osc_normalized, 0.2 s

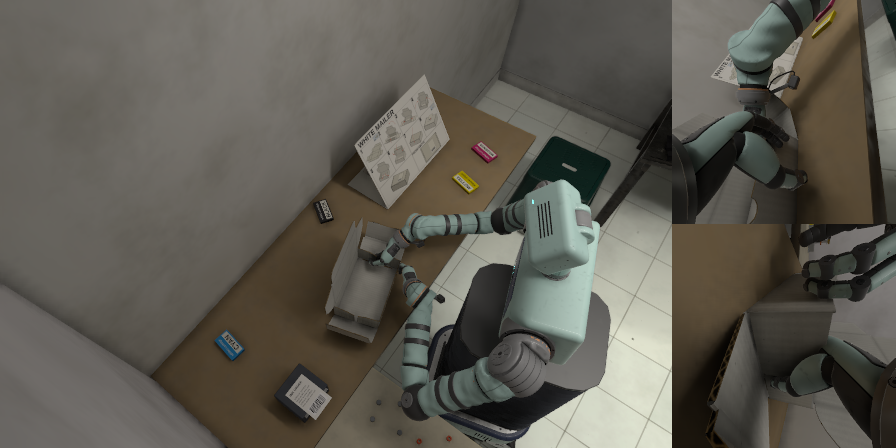R 503 -97 25, 70 3 -71, 7 99 11, 0, tips 13 35 104, 17 45 105, 4 47 105. L 375 -44 51, 21 -11 -97, -47 86 -20, 45, tips 13 -11 104, 17 -68 105, 3 -69 105. Base. Camera 260 633 1542, 24 -46 -86, -93 -36 -6

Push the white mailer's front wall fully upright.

[-0.002, -0.003, -0.001, -0.007, -0.068, -0.001, 1.00, 0.000, 0.000, 0.000, 0.000, 0.000, 0.000, 0.000, 0.000, 0.000, 0.000, 0.000, 0.000, -0.004, 0.000, 0.002, -0.13, 0.000, 0.000, 0.000, 0.000, 0.000, 0.000, 0.000, 0.000, 0.000, 0.000, 0.000, 0.000]
